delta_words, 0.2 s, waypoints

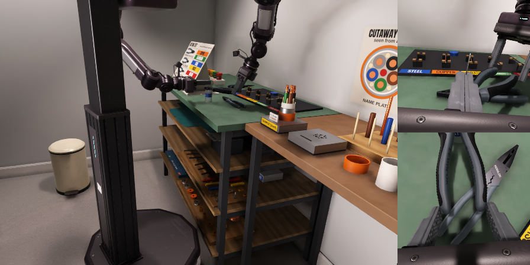R 183 263 1274, -38 91 19, 45 0 89, 59. L 50 239 1338, 97 0 26, 26 -1 -97, 0. Base. Camera 1187, 1 35 94, 100 -2 0

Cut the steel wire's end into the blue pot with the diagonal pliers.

R right 0 tipaway 0 close 8 L right 0 tipaway 0 open 15 B500500500
